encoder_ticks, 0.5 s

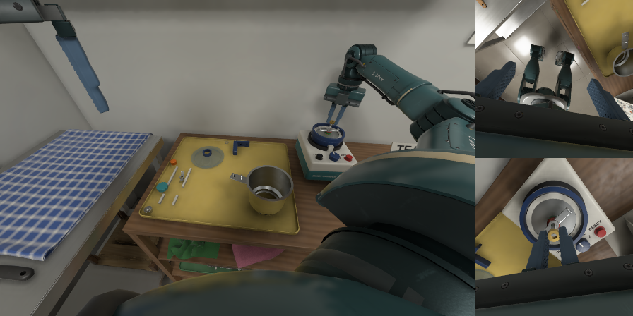R joints 59 83 -45 62 -100 101 -135, 364 -669 984, 0 0 -100, -93 -37 0, 17. L joints 141 19 -100 91 138 -97 71, 351 33 1225, 0 0 -100, 0 -100 0, 110. Torso joints 375. Base. Head -35 42. Camera 98 -48 1310, 61 -43 -67, -57 -82 0
2720,2996,1541,2758,913,3201,514,17,3654,2259,908,3080,3621,944,2855,110,375,0,0,2048,1651,2526

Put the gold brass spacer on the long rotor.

2696,3001,1532,2762,930,3172,517,9,3654,2259,908,3081,3621,945,2855,110,375,0,0,2048,1651,2526
